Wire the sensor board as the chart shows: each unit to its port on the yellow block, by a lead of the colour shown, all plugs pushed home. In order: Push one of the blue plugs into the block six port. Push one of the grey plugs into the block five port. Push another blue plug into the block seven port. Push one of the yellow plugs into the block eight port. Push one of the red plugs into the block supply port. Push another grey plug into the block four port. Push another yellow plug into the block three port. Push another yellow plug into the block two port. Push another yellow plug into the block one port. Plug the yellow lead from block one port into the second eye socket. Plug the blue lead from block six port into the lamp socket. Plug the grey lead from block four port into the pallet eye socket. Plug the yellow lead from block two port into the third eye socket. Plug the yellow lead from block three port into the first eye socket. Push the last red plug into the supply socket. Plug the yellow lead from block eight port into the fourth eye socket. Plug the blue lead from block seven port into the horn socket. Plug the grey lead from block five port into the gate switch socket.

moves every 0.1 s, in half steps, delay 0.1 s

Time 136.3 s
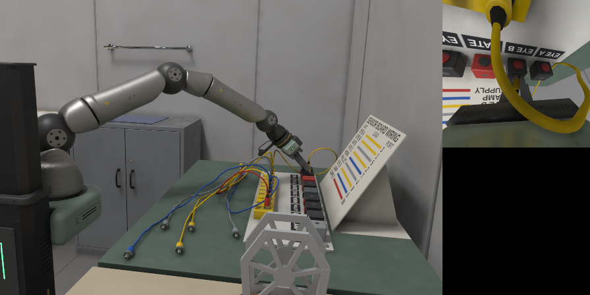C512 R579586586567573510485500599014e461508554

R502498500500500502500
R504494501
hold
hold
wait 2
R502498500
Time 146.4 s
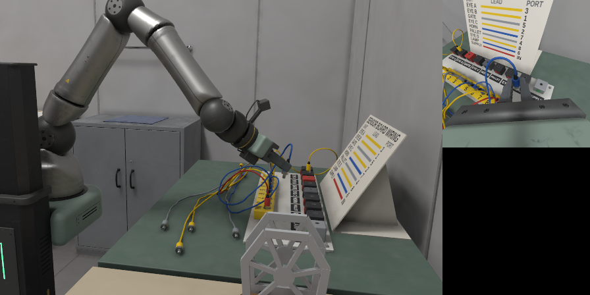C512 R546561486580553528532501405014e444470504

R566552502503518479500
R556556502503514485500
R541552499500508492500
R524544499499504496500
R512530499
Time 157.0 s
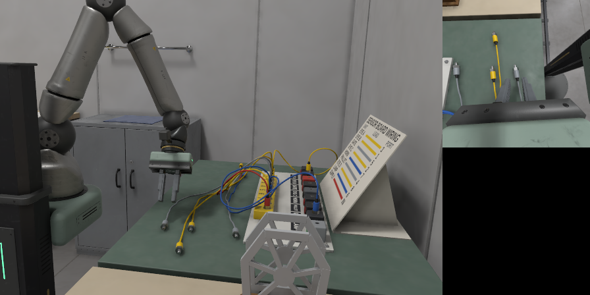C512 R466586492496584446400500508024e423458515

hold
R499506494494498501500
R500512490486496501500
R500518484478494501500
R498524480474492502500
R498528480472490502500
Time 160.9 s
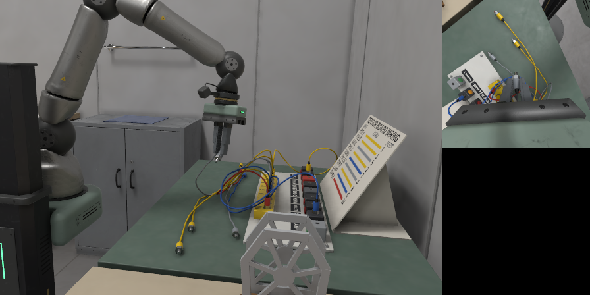C512 R503555505494599492423500564014e426459508

R569490536520524479500
R568490538518526480500
R567490536518526478500
R569492532517524476500
R570498528517524476500
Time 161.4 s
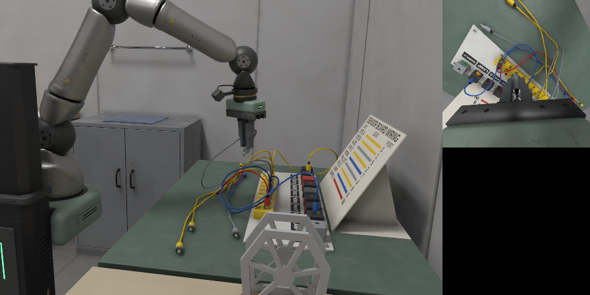C512 R524551516516598510442501582014e431461508

R570510521515524476500
R569518515513524475500
R571526507513526475500
R570532503510526473500
R571536498510524471500
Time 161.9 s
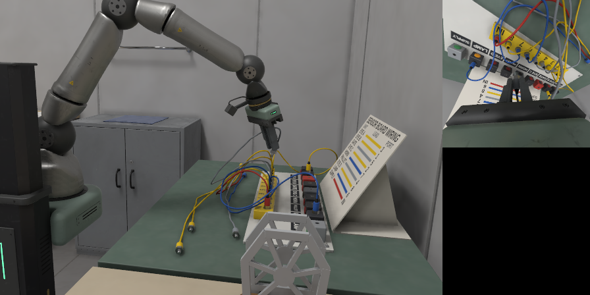C512 R542556519539591516462500592014e438466509

R569536499508524472500
R569540497506524474500
R566544500505520478500
R557552500502516483500
R545558500501510487500
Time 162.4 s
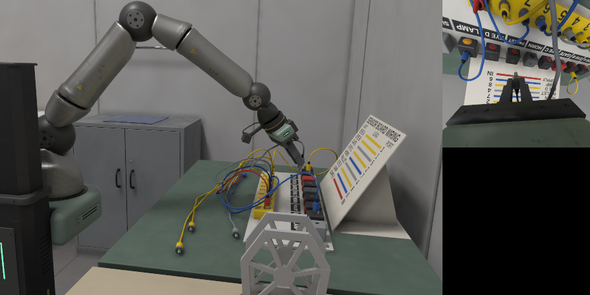C512 R561567519561578511482500598014e450474510

R531554501
R520546498500502498500
R510528500
R502516500
hold
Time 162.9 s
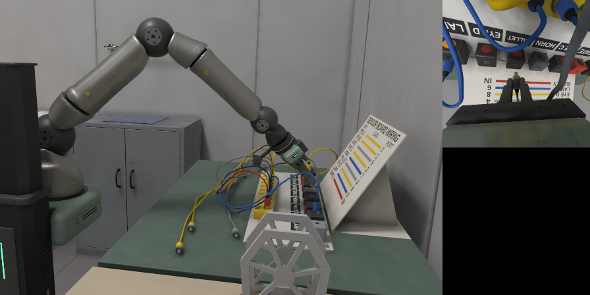C512 R568578519565576509486501599014e457481510

R500502500
hold
hold
hold
R500508500500500498500
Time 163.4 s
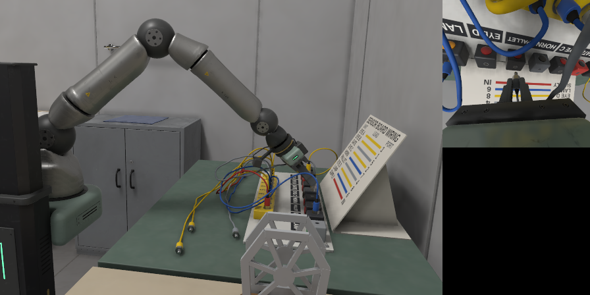C512 R568579519565576509485501599014e457481510

R500516498
R500520498
R500520500
R498524502
R496528501500500502500
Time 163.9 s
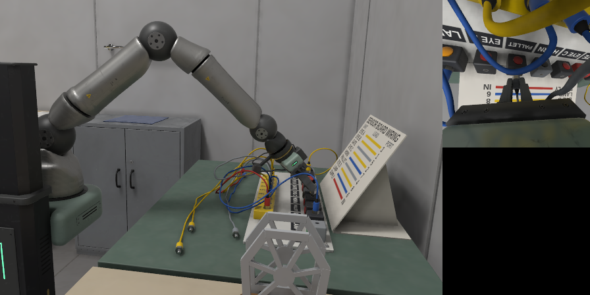C512 R568584519566575509485501599014e459483508

R494532499499500506500
R492532500
R492528500
R494520499
R498508500499500504500
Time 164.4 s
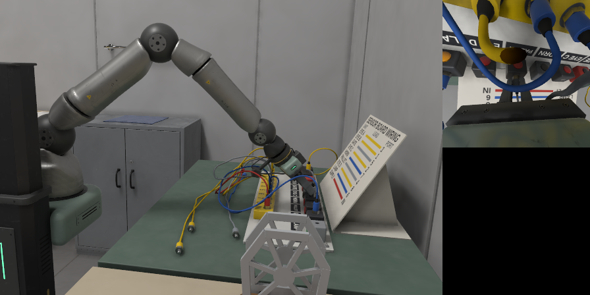C512 R568586519566575509486501599014e459484508

R502498500500500502500
R504494499500500500500
hold
hold
hold
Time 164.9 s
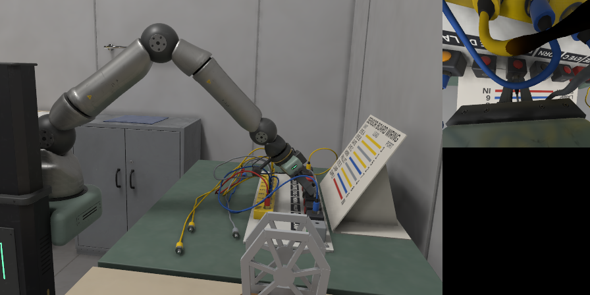C512 R568586519565576509485501599014e459484508

hold
hold
hold
hold
hold
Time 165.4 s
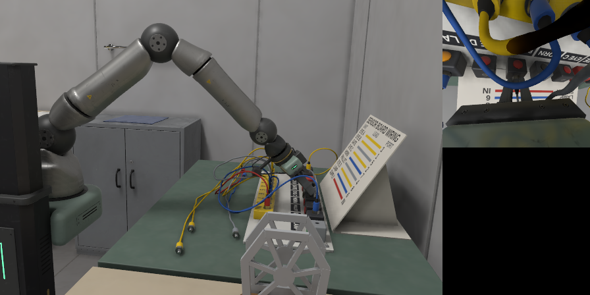C512 R568586519565576509485501599014e459484508

R500498500
R500500500500500500510
R498502498
R498502498
R500500500
hold
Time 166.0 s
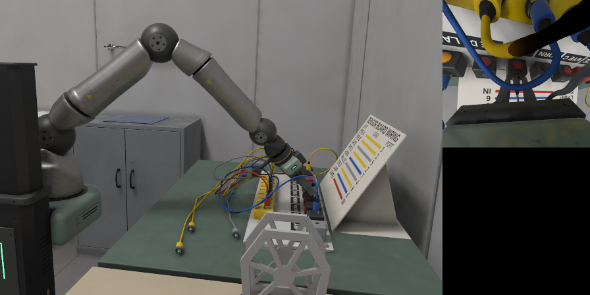C512 R567586519565576509485501599024e459484508

hold
hold
R491490498499500504500
R483478496498498509500
R472458494497494513500
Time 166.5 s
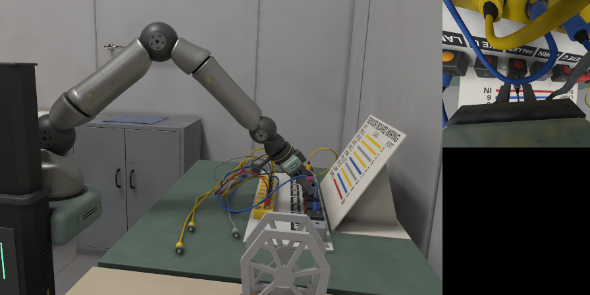C512 R566583519562578509485501599024e458482509

R465442489498490519500
R462422486497484521500
R463410482495478522500
R465406479495472522500
R467406479492468520500
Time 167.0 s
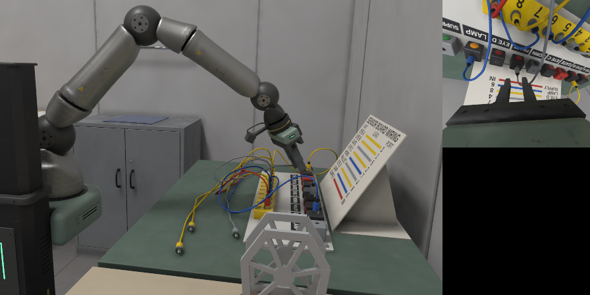C512 R555562514545588515468501595024e447472507

R463414473492468520500
R457430471492468520500
R447452463490468521500
R437468457488470519500
R430484452486470520500
